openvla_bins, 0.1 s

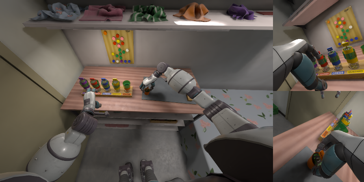R 101 -12 862, 0 61 79, -98 14 -11, 46, tips 22 25 153, 34 91 154, 9 91 154. L -283 53 654, -8 6 99, 37 93 -2, 80, tips 21 -8 153, 33 -107 154, 9 -108 155. Base. Head -8 53. Camera 745, 0 -61 -80

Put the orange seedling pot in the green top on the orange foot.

120 122 121 128 134 136 66 128 128 128 128 128 128 128 128 128 128 128 128 128 128 128 171 128 128 128 128 128 128 128 128 128 128 128 128 128 128
